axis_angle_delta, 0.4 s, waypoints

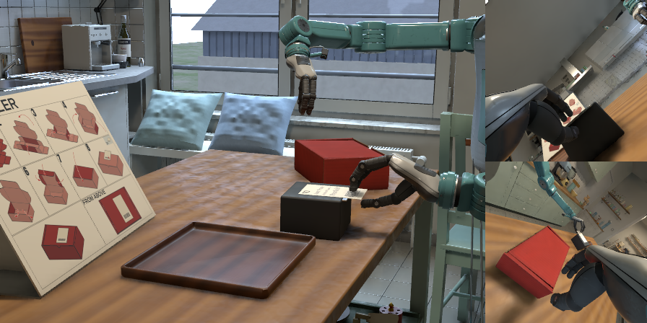R 604 -130 1005, 7 7 -100, 4 100 7, 43, tips 15 18 124, 21 75 126, 4 76 125. L 645 425 928, 75 -40 -53, -47 25 -85, 21, tips 16 -28 124, 21 -63 125, 4 -64 125. Base. Camera 1079 1603 1253, -18 -96 -21, -98 18 0

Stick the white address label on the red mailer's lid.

right position: 0.0 0.0 0.0; gripper: 4.3; index: 0.0 0.0 0.0; middle: 0.0 0.0 0.0
left position: 0.0 0.0 0.0; gripper: 0.9; thumb: 0.0 -0.6 0.0; index: 0.0 0.7 0.0; middle: 0.0 0.6 0.0
base: 0.0 0.0 0.0
